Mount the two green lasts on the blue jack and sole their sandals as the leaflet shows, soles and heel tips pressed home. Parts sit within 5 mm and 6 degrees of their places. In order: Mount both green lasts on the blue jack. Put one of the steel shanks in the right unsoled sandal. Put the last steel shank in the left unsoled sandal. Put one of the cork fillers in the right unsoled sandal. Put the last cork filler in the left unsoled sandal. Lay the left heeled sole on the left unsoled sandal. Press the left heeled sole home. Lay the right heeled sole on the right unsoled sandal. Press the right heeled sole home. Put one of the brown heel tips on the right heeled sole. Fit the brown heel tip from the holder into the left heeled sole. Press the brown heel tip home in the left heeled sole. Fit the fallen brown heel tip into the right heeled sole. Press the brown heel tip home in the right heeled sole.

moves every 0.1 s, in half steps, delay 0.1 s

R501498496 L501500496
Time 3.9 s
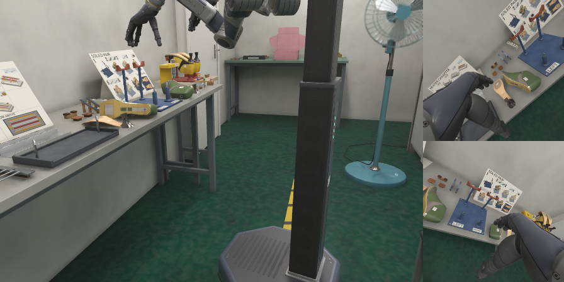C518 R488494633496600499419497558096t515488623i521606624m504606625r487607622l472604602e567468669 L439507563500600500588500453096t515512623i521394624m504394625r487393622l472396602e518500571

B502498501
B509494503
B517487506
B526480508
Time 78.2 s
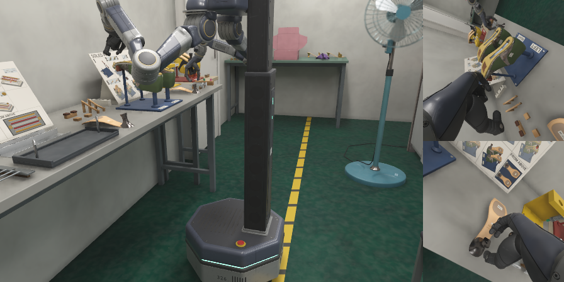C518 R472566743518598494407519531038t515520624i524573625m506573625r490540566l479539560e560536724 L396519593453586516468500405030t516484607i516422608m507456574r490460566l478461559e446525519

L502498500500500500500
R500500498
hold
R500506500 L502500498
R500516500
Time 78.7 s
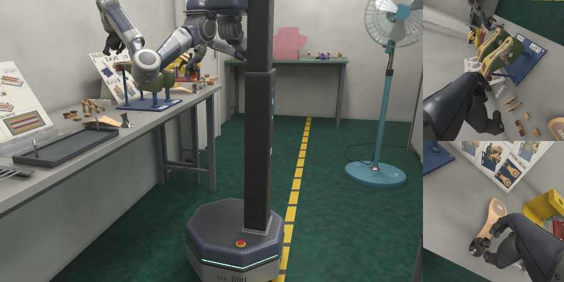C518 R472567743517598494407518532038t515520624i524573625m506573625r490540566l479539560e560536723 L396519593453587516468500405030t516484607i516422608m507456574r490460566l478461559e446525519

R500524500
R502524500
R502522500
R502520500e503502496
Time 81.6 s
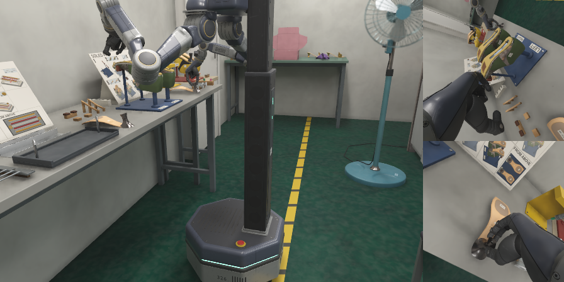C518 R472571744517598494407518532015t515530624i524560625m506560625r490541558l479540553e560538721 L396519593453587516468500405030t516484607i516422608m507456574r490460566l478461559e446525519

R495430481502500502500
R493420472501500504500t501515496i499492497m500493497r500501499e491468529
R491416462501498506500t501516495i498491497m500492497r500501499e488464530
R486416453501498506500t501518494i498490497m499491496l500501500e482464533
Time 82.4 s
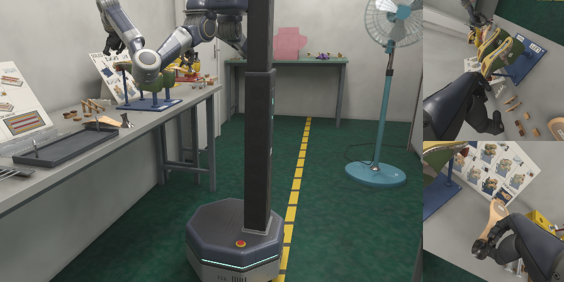C518 R466539727511599496406511532014t515532623i523560626m505560625r490543556l478542551e553525734 L396519593453587516468500405030t516484607i516422608m507456574r490460566l478461559e446525519

R475438422501500506500e434448539
R474442418501500506500e424442537
R475448416501500506500e427422534
R473454414501500506500e424402525
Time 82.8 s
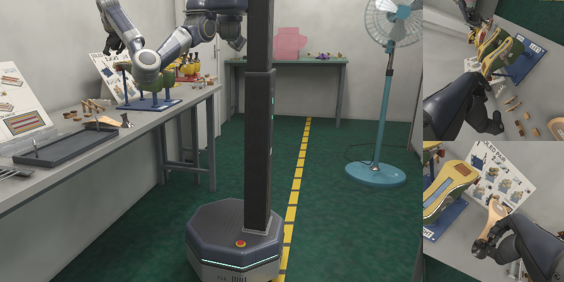C518 R460526710506600498405506532013t515532623i524560625m505560625r490543556l478542551e539513743 L396520593453587516468500405030t516484607i516422608m507456574r490460566l478461559e446525519

R471458411501500506500e412410517
R472464408501500506500e398418502 Le500494498
R470470407501500506500e394418491
R470476405501500506500e379434474
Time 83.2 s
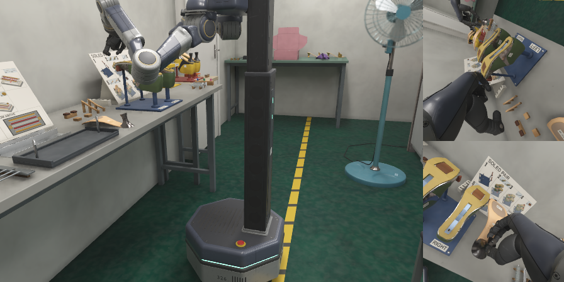C518 R453517690502600499405502532013t515532623i524560625m505560625r490543556l478542551e520493746 L396519593453587516468500405030t516484607i516422608m507456574r490460566l478461559e446525519

R470482405501500508500e367462460
R468488405501500508500e368472446
R468496405501500506500
R471502403501500506500e404446424
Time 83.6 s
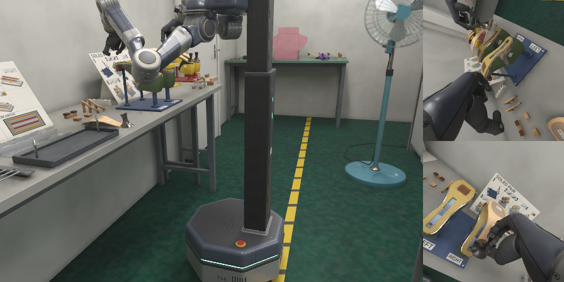C518 R446514669497600500405497531012t515532623i524560625m505560625r490543556l478542551e492481738 L396520593453587516468500405030t516484607i516422608m507456574r490460566l478461559e446524519

R471508403501500508500e419448420
R472514408501498508500e433452419
R475520416501498506500t502515495i498490496e441466420
R475522422e443486423
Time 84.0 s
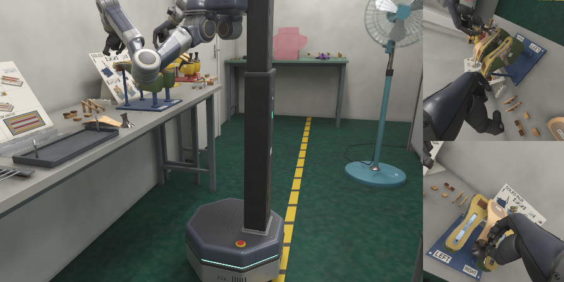C518 R439517649492600502405492531012t515533623i524560625m505559625r490543556l478542551e473470720 L396519593453587516468500405030t516484607i516422608m507456574r490460566l478461559e446524519

R481528438499500504500e453502435
R487532457e468510454
R494524477
R501510492
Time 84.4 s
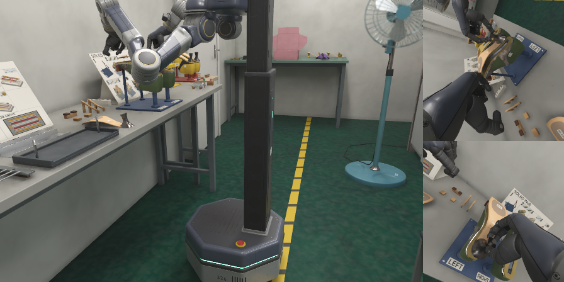C518 R434523636490600502405490531013t515532623i524560625m505559625r490543556l478542551e463469706 L396520593453587516468500405030t516484607i516422608m507456574r490460566l478461559e446524519

R504500501
R504498503
hold
hold
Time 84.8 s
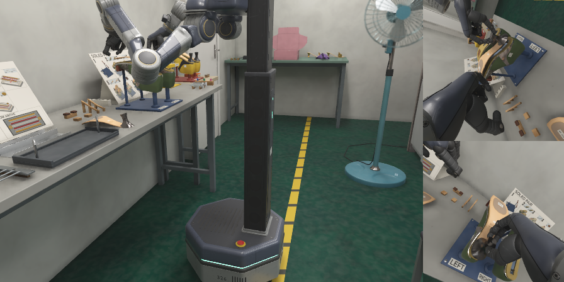C518 R434524636490599502405490531015t515530624i524560625m505560625r490543556l478542551e462470705 L396519593453587516468500405030t516484607i516422608m507456574r490460566l478461559e446524519

hold
R503498505
hold
hold
hold
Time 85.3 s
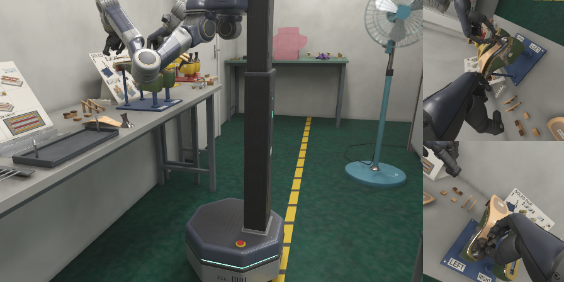C518 R434524636490599502405490531015t515530624i524560625m505560625r490543556l478542551e462470705 L396520593453587516468500405030t516484607i516422608m507456574r490460566l478461559e446524519

hold
R502504502500506502500
R501510504499512504500
R501514504499510504500
R502514502
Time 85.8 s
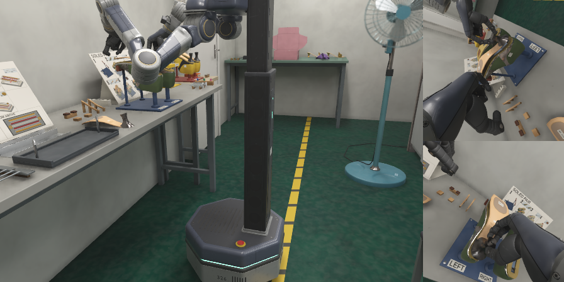C518 R434526637489599502407489536015t515530624i524560625m505560625r490543556l478542551e461470704 L396520593453587516468500405030t516484607i516422608m507456574r490460566l478461559e446524519

R502516502
R504514503
R504508501
hold
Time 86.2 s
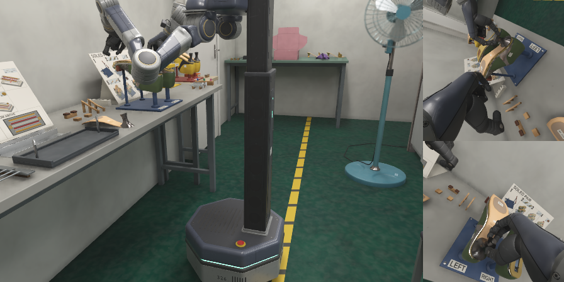C518 R434529637488599502408489537015t515530624i524560625m505560625r490543556l478542551e461472704 L396520593453587516468500405030t516484607i516422608m507456574r490460566l478461559e446524519

hold
hold
R502500502t501509498i499494499m500495498
R502502502t499500500i500499500m500499500
Rt500499500i500502500m500502500
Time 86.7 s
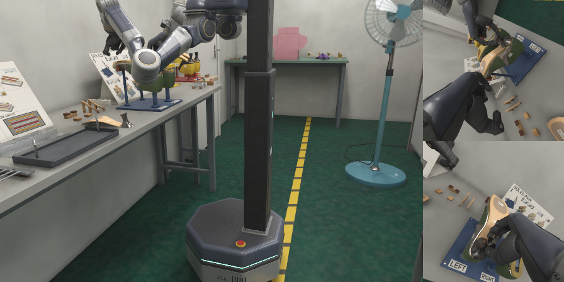C518 R434529637489599502408489537016t515529624i524560625m505560625r490543556l478542551e460472703 L396520593453587516468500405030t516484607i516422608m507456574r490460566l478461559e446524519

Rt500498500i500503500m500503500
R500504502500500498500t500497500i500504500m500504500
R500506502498498498500t500493500i500509500m500510500r500499502l500499501
R497508504498496498500t500485500i500517500m500517500r500497503l501498505
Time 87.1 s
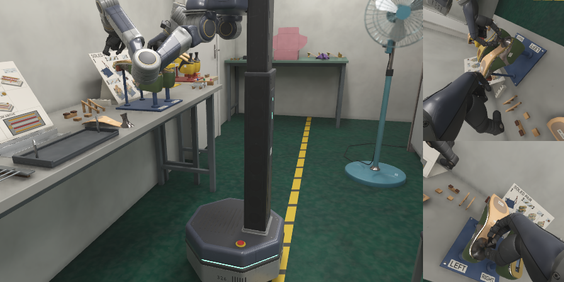C518 R433530637489599502408489537022t515526624i524563625m505563625r490543556l478542551e460473703 L396520593453587516468500405030t516484607i516422608m507456574r490460566l478461559e446524519

R497508504499496496500t500486500i500517500m501517500r500498506l500499503
R497508504499496496500r500499504l501499505
R497508504499496496500i499505500m501505500l501499504e505502507
R497508504499496496500r500500502
